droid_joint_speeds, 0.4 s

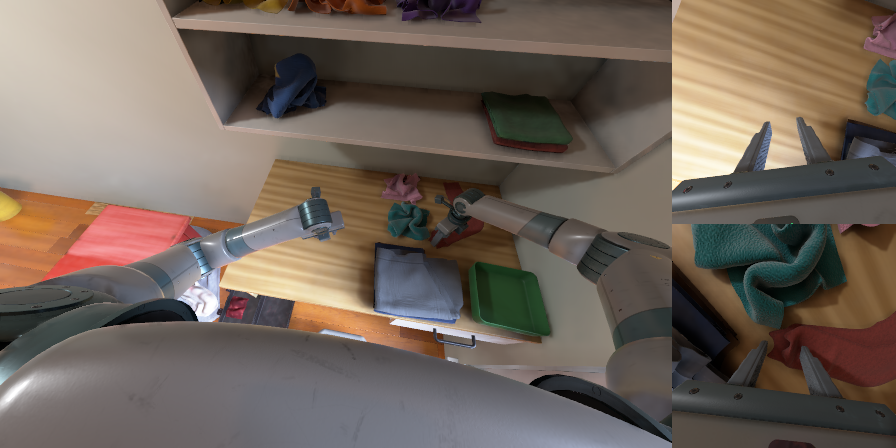R joints 57 39 -91 74 66 -62 -3, 624 -334 826, 4 -4 -100, 70 -72 6, 58. L joints 29 27 -59 121 22 -101 89, 501 114 950, 34 1 -94, 40 -91 14, 45. Torso joints 931. Base. Head 10 58. Camera 124 11 1641, 52 9 -85, 17 -98 0

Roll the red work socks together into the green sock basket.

[-0.01, -0.01, 0.00, -0.02, 0.00, 0.01, -0.01, 0.54, 0.00, 0.00, 0.00, 0.00, 0.00, 0.00, 0.00, 0.65, 0.000, 0.000, 0.000, 0.000, 0.00, 0.00]
